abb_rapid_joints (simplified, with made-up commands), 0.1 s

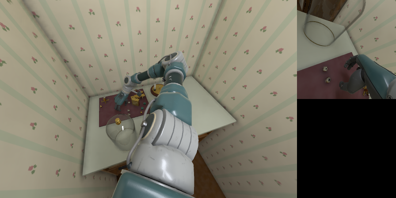R joints 29 88 -63 86 139 -44 -106, 403 -457 76, 15 -7 -99, 39 92 0, 46, tips 15 16 124, 24 77 125, 6 78 126, -10 40 66, -21 39 59. Torso joints 815. Base. Head -73 49. Camera 75 -81 694, 20 -63 -75, -95 -30 0
MoveAbsJ [28.8,88.1,-63.1,85.5,138.8,-44.1,-105.5], v10, fine, tool0;
g_MoveTo 46.1;
Set_thumb [14.9,16.4,124.2];
Set_index [23.8,77.3,125.0];
Set_middle [5.9,77.6,125.5];
Set_ring [-9.8,40.4,66.1];
Set_little [-21.4,39.0,59.4];
Set_torso [815.3];
Set_base [0.0,0.0,0.0];
Set_head [-72.5,48.7];

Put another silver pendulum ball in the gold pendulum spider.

MoveAbsJ [25.4,91.3,-65.0,89.4,143.9,-44.4,-116.1], v300, fine, tool0;
g_MoveTo 46.0;
Set_thumb [15.0,17.0,124.2];
Set_index [23.7,77.0,124.9];
Set_middle [5.8,76.8,125.5];
Set_ring [-9.8,40.3,65.4];
Set_little [-21.0,38.7,59.1];
